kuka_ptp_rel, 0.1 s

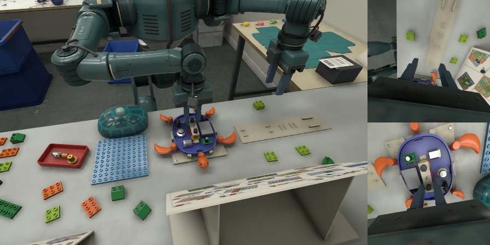R joints 83 16 -86 95 -97 92 -96, 429 -5 867, 0 1 -100, -9 -100 -1, 23. L joints 93 50 -80 100 94 -102 134, 464 243 969, -1 0 -100, 100 -10 -1, 53. Torso joints 325. Base. Camera 874 -155 1316, -68 19 -71, 28 96 -2

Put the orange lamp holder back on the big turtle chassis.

R: PTP_REL {A1 0.54, A2 0.03, A3 0.44, A4 0.22, A5 0.57, A6 0.56, A7 0.17}
R: GRIP(28.1)
